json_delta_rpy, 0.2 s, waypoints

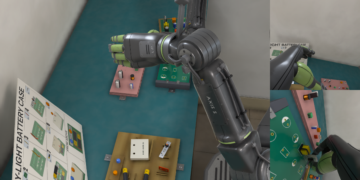R 454 -180 54, 0 -67 -74, 100 1 0, 3, tips 15 33 124, 17 57 126, 7 45 63, -10 43 56, -22 42 51. L 467 283 462, 22 -81 -55, -96 -27 1, 96, tips 15 12 123, 21 -106 124, 4 -106 125, -13 -107 122, -28 -104 102. Base. Camera 310 992 1022, 17 -69 -71, -98 -19 -5

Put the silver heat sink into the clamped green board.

{"right": {"position": {"x": 0.7, "y": -0.4, "z": -1.2}, "rotation": {"roll": 0.3, "pitch": -2.1, "yaw": -0.6}, "grip": 0.00, "thumb": {"thumb_x": 1.0, "thumb_y": 9.3, "thumb_z": -2.8}, "index": {"index_x": 1.3, "index_y": -10.0, "index_z": -3.3}, "middle": {"middle_x": 0.0, "middle_y": -0.5, "middle_z": 0.2}, "ring": {"ring_x": -0.3, "ring_y": -0.5, "ring_z": 0.2}, "little": {"little_x": 0.7, "little_y": -0.9, "little_z": 0.6}}, "left": {"position": {"x": 0.0, "y": 0.1, "z": 0.0}, "rotation": {"roll": 0.1, "pitch": 0.0, "yaw": 0.0}}, "base": {"forward": 0.1, "left": 0.0, "turn_left": 0.0}}
